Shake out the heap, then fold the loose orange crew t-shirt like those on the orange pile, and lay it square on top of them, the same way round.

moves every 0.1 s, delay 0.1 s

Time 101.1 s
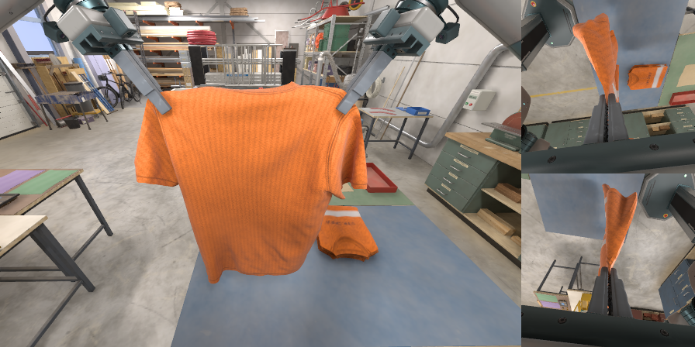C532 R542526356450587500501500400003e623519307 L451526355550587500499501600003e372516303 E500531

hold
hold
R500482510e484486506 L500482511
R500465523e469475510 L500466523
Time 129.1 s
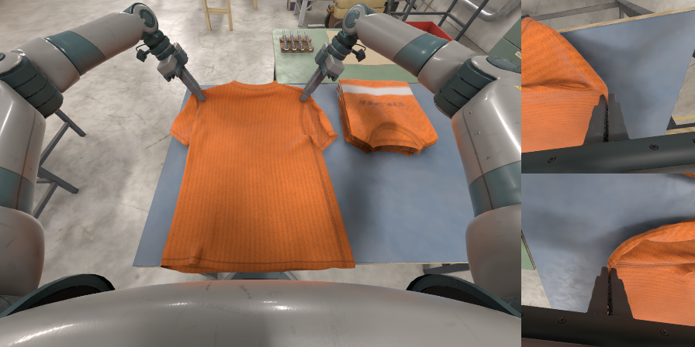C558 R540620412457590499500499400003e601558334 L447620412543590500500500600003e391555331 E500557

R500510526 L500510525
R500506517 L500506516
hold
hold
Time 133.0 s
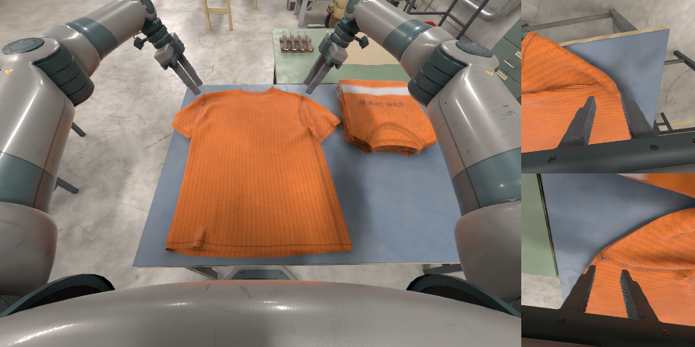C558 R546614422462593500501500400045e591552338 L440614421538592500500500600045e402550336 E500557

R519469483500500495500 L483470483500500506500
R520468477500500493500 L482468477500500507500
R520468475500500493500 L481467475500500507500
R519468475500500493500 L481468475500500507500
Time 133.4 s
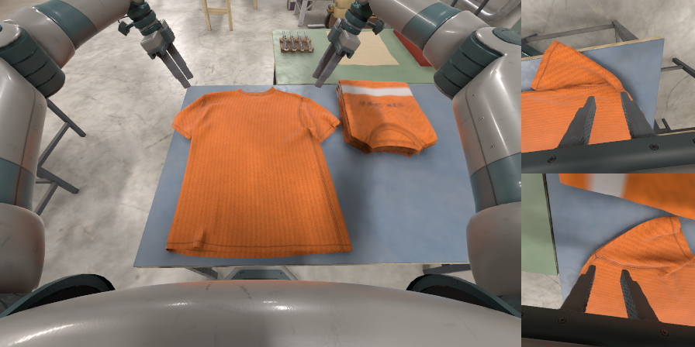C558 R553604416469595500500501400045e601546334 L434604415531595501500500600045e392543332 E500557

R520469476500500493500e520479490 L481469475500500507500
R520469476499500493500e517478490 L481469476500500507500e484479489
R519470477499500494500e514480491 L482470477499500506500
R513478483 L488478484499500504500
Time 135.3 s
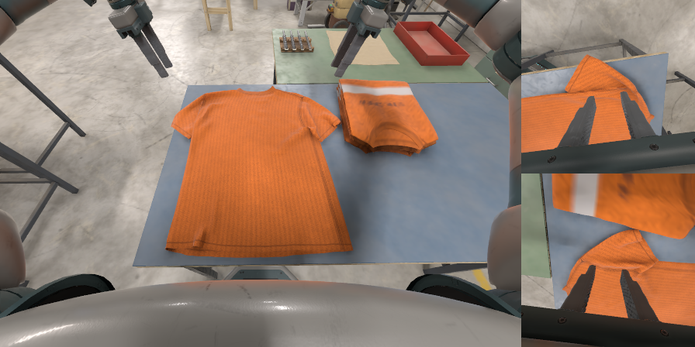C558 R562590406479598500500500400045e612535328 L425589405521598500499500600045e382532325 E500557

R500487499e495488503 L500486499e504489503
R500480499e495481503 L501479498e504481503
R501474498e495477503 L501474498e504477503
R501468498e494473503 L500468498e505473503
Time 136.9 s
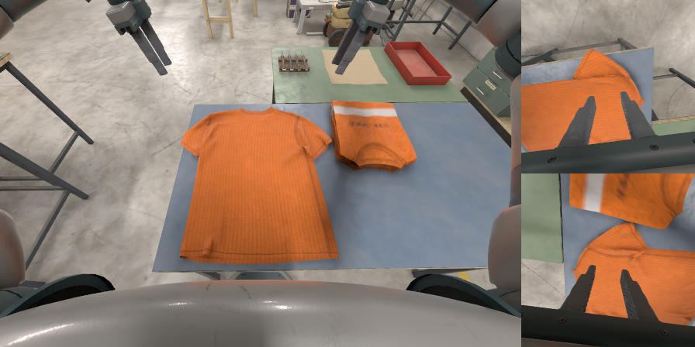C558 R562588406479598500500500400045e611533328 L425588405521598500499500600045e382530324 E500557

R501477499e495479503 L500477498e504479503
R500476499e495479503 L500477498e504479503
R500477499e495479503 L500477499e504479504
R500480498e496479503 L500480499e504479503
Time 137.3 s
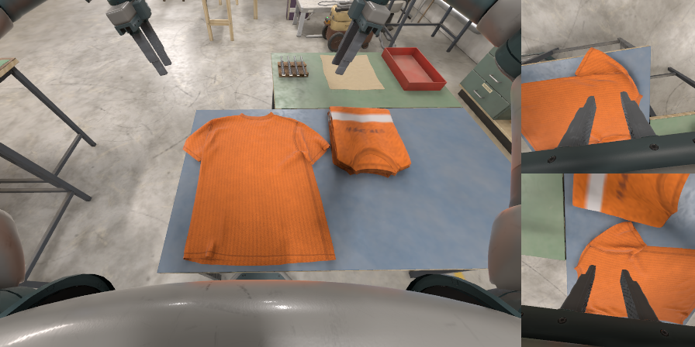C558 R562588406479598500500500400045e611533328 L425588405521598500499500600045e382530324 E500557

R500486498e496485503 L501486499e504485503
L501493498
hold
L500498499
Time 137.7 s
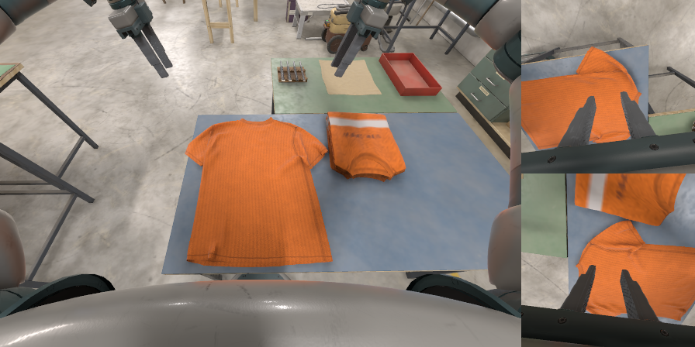C557 R562590406479598500500501400045e612535328 L425590405521598500499500600045e382532325 E500557

hold
hold
hold
R501505495499506499500 L512504484500496501500
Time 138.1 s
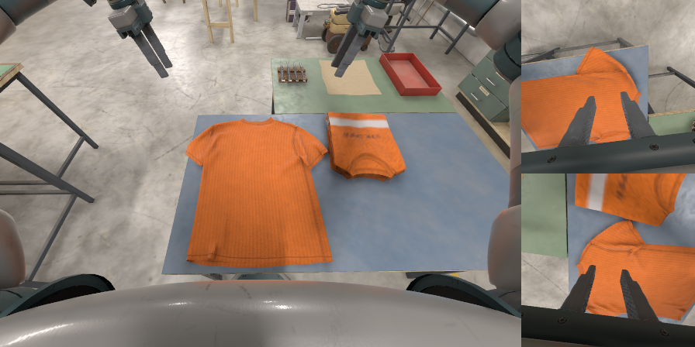C558 R562590406479598500500500400045e612535328 L425589405521598500499500600045e382532324 E500557

R501512493498513498500 L523511470500491502500
R501518491498518497500 L531515459499488503500
R501519490498519497497 L533515457499488503500
R501519491498519497500 L534515457498488503500e494501496
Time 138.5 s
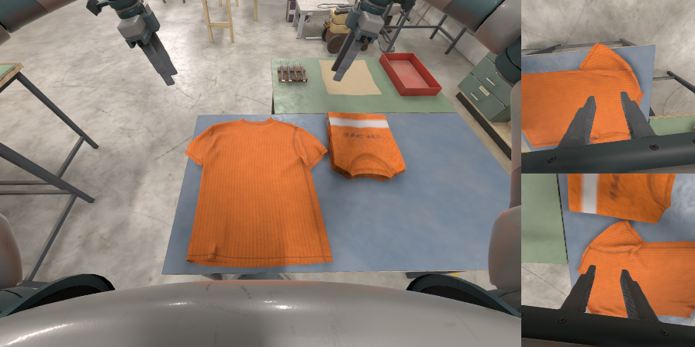C558 R562594404482598501485499401045e614537327 L433594395518598502489500599045e376533320 E500557

R502519491498519498500 L534516458498488503497e498498498
R501518492498520498500 L533516458498487503500
R502519491498520497500 L533517457498487503500
R501518490498519497500e500504501 L533516457498488502500
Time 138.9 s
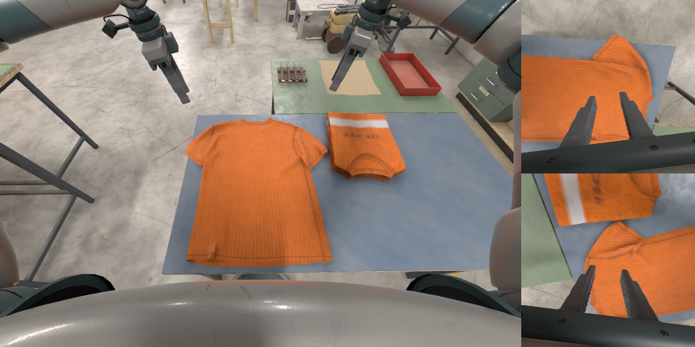C557 R562601401486599503461497408042e617540326 L444599381513599503474501596042e374532319 E500557

R501519490498519497500e500504501 L533516457498488502500
R501518491498519497500e499504501 L533516457498488502500
R501519490498519497500 L533517457498488503500
R501518491498519497500 L533517457498488503500
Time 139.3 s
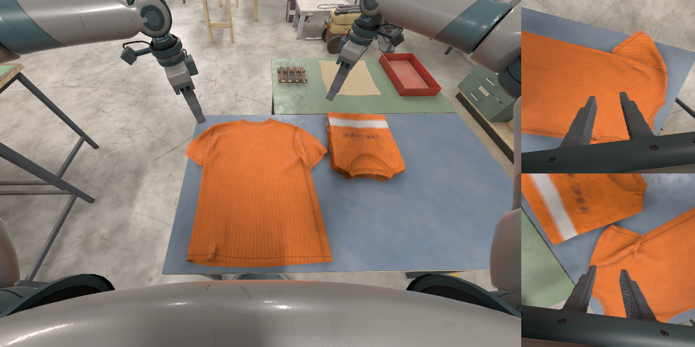C557 R563609398490599503440497420042e618541325 L456606366509600503459501591042e377533321 E500557

R501518491498519497497 L533516457498487503497
R501518491498519497500 L533516457498487502497
R501519490498519497500 L533516457498487502500e527501517
R501519490498520497500 L532516457498488503500
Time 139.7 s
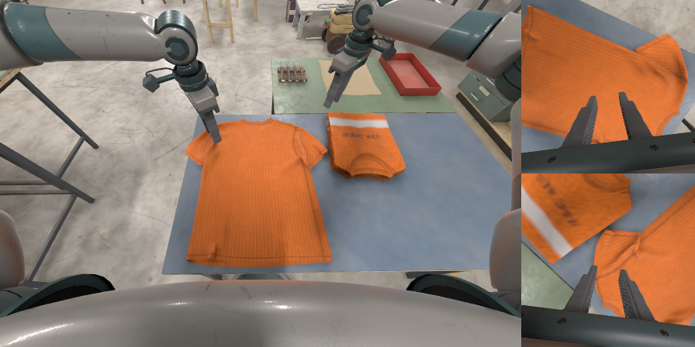C557 R563615395495600502423498437039e618543325 L468612351505600502445501583039e385533327 E500557

R501519490498520497500 L533516457498488503500
R501518490498519498500 L533516457498488503500
R501518490498519498500 L533516458498487502500
R501517492499519498500e497506502 L534516462499487502500
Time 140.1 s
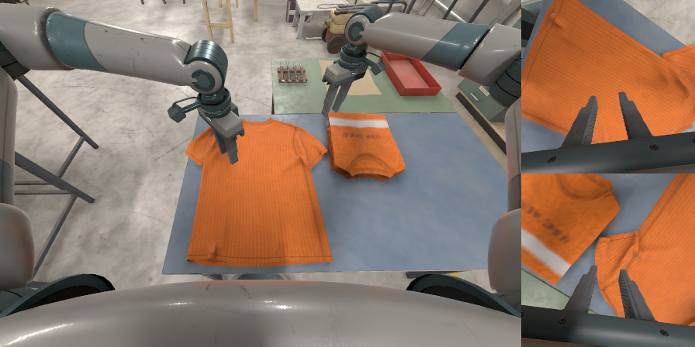C557 R563623392498600501410499457039e618546325 L480618336501600501433500574039e398534334 E500557

R500516493499518499500e497505502 L536517467499488501500
R499514494500518500500 L537517471500488500500
R500513494500518500500 L537518472500488499500
R500514494500518500500 L537517472500487499500
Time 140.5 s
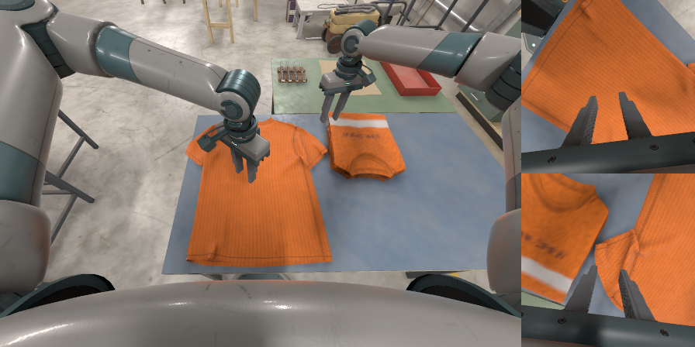C557 R563629390500600500402500479039e618548325 L492624324499600501422499563039e414538340 E500557

R500514495500518500500 L537517472500487499500e545515510
R499514495500517500500 L537517472500487499500
R499514495500517500500 L537517473500488499500
R499514495500518500500 L537518473500488499500
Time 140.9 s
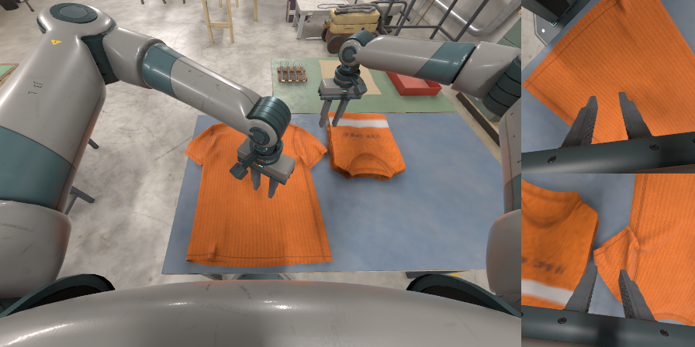C557 R564634389500600500400500501039e618551325 L506631315499600501413499549039e432544343 E500557

R499514494500518500500 L537518472500488499500
R499514494500518500500 L537517472500488499500
R499514494500517500500 L537517472500488500500
R499513495500518500500 L537517473500487500500
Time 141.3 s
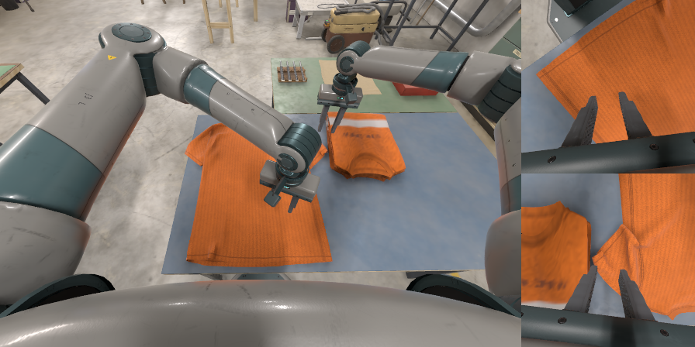C557 R564640387500600499403500524039e619554324 L519638305499600500407499536039e449551343 E500557

R499513495500518500500e498506501 L537517472500487499500
R499514495500518500500 L537517473500487499500
R499514495500517499500 L536517473500488499500e544518488
R499514494500517499500 L536517472500488499500e543519486
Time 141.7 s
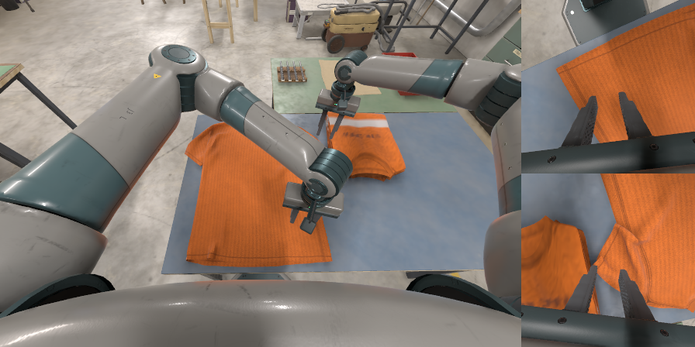C557 R563645386500600499410500545039e618556324 L533644296499600500402499520039e466559339 E500557

R499514494501518500500 L537517472500488499500e542520484
R500514495501518500500 L537518472500487499500
R500513495500517500500 L535516474500488499500
R499509496500511500500 L524511482500492499500
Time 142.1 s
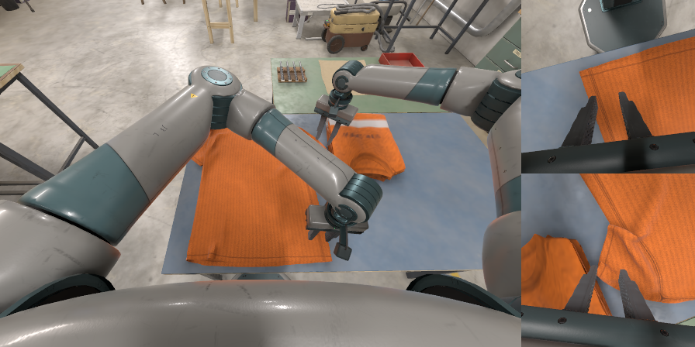C557 R564651384500600500422500563039e619559324 L546651286499600500400499505039e481566333 E500557

hold
hold
hold
R499498499500500500500
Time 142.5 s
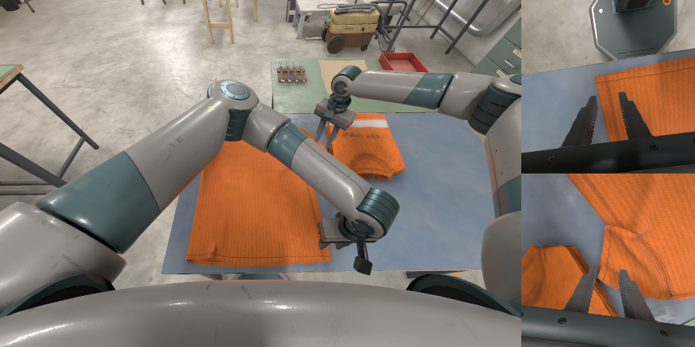C557 R563653384500600500427500568039e619560324 L551653283500600500400500500039e484568331 E500557

hold
hold
L499500499
hold
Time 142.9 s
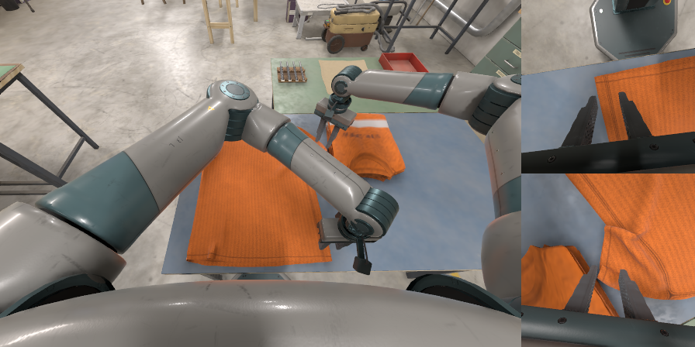C557 R563652384500600500427500568039e619560324 L551653283500600500400500500039e484568332 E500557

L498500500
hold
hold
hold
R499509499 L500509497
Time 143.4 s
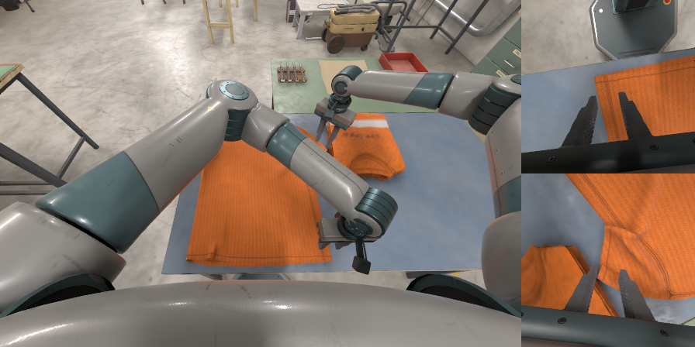C557 R563652384500600500427500568039e619560324 L550653283500600500400500500039e483568332 E500557

R499519500 L500519496e500520495
R499527500 L501527495e497535492
R499528501 L501528496e494543490
R498528500 L501528496e493544488
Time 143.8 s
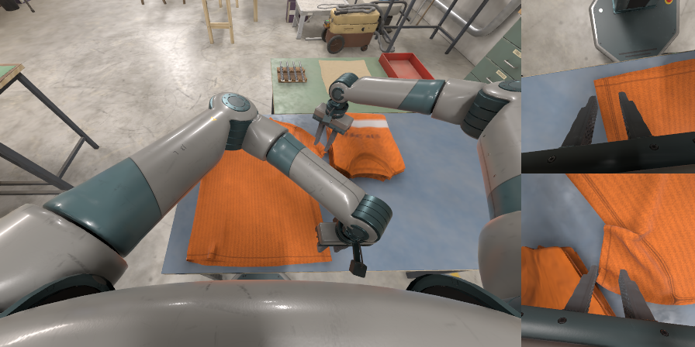C557 R563661384500600500427500568039e617564324 L551662282500600500400500500039e483578329 E500557

R499526499 L500527496e495535489
R499520500 L500521497501500500500
R499514499 L499515498
R499510500 L500510498
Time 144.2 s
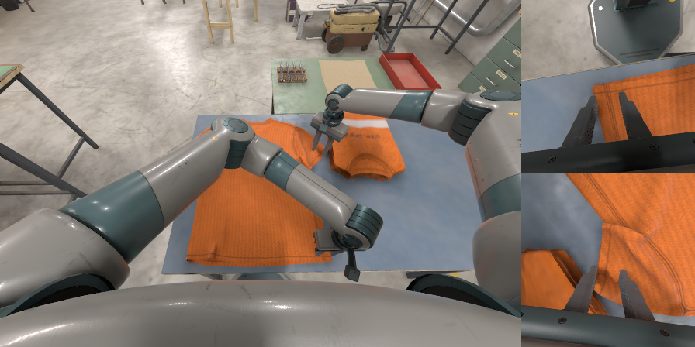C557 R563669384500600499427500568039e615569325 L551670281499600500400499500039e482588326 E500557

R499508499 L500508499
R499508499 L499508499e497510497
R499507499 L499508499e495513496
R499505499 Le495511497
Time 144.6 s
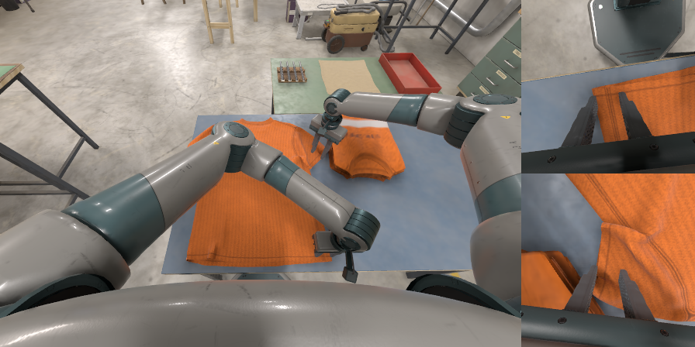C557 R563672384500600500427500568039e614571325 L551673281499600500400499500039e481591325 E500557

L499502500
R499499499500500500497 L499500500500500500497
R500499499500500500508
hold
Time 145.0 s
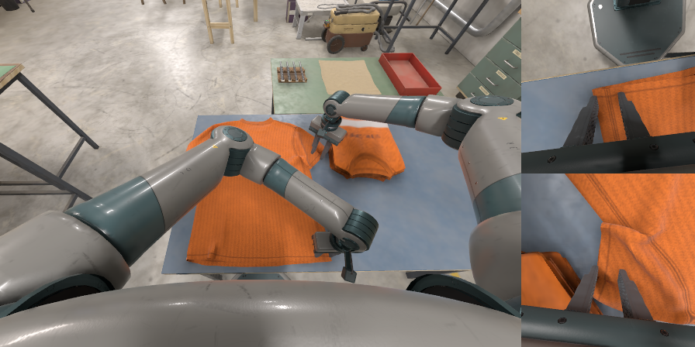C557 R563673385500600500427500568037e614572325 L551674281499600500400499500036e481592325 E500557

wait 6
R498499499
hold
hold
hold
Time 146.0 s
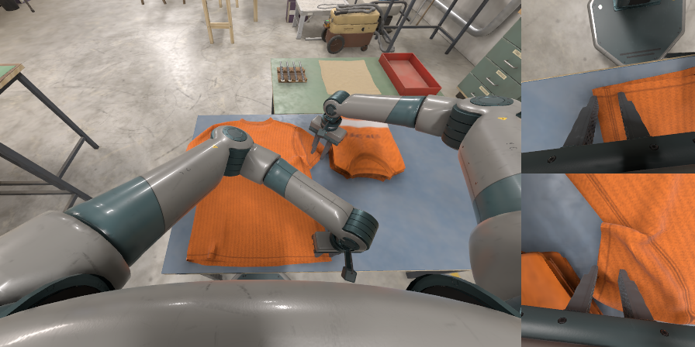C557 R563673385500600500427500568037e614572325 L551674281499600500400499500036e481592325 E500557

R499500500 L499501499
L499502499
R499501499
R499502499 L499503500
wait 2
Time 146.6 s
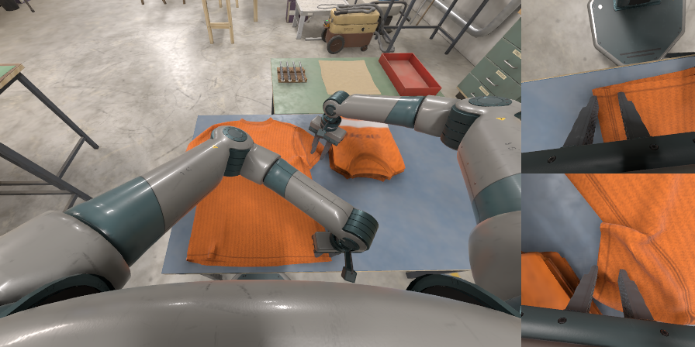C557 R563674385500600500427500568037e613572325 L552674282499600500400499500036e481592325 E500557

hold
R499501499500500500495 L499503499500500499496
R498501499500500500490 L498503499500500499490
R498501500
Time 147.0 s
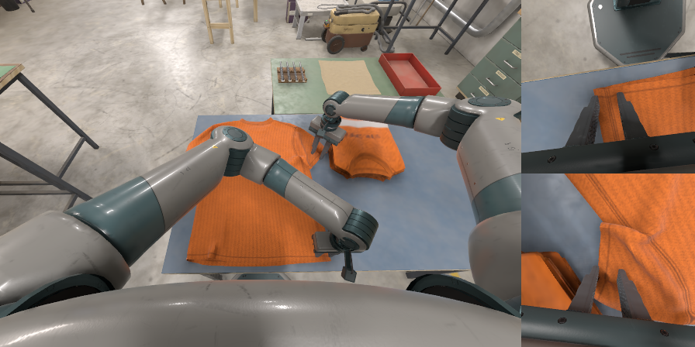C557 R563674385500600500427500568027e613572325 L551674282500600500400500500026e480593325 E500557

R498501500500500500494 L497503500500499500495
R498501500
R498501500500500500495 L497503500501500500495
R497501500
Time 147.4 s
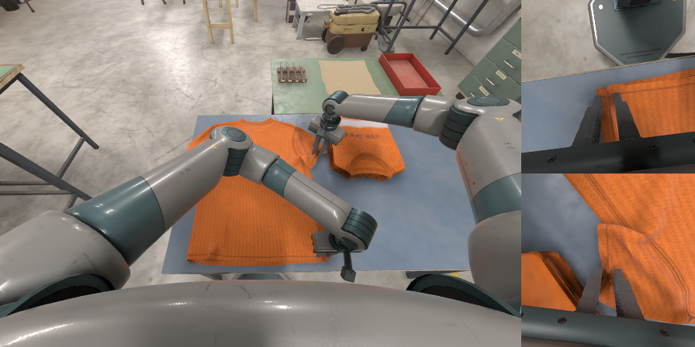C557 R563674386500600500427500569016e613572326 L551674282500600500400500500017e480593325 E500557

R497501500500500500494 L497503499500500500494
L496503499
R498501500500500500497 L496503499500500500497
R498501500
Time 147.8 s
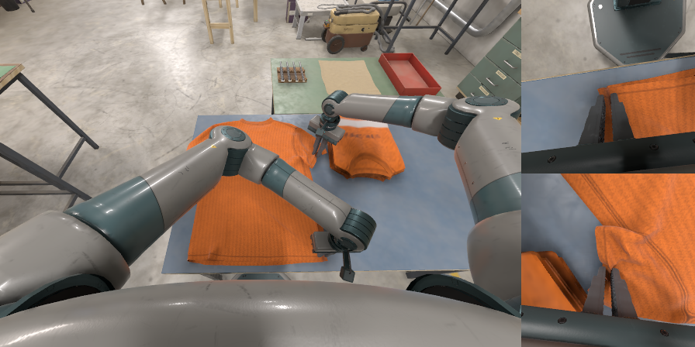C557 R562674386500600500427500569006e612572326 L550674282500600500400500500007e480593325 E500557

R498501500500500500495 L497503499500500500495
R498501500 L496503499
hold
hold
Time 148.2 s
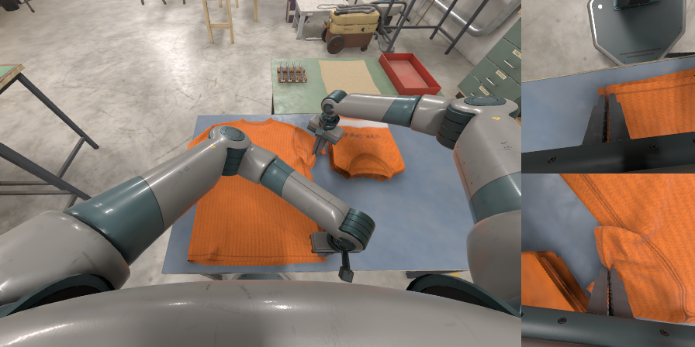C557 R562674386500600500427500569004e611572326 L550674282500600500400500500005e479593325 E500557

R499501499
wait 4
R497493499500498500500 L495498499
R496485499500496500500 L494493499
R495478500500495500500 L493489499
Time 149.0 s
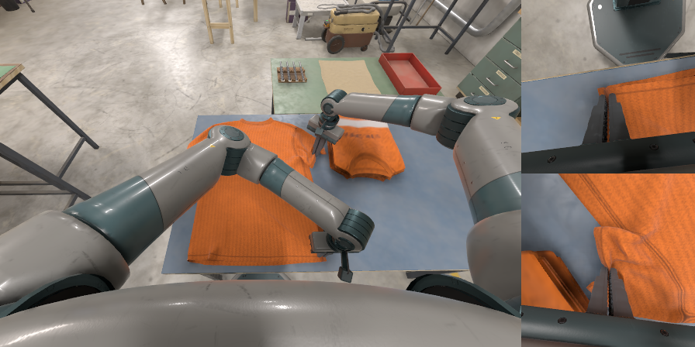C557 R561672386500600500426500567004e612571326 L549673281500600500400500500005e478592326 E500557

R495474499500495500500e500484504 L494486499
R494474499500495500500e500486503 L495485499
R495476499500495499500e499487503 L495486499
R496484499500496499500 L496490499
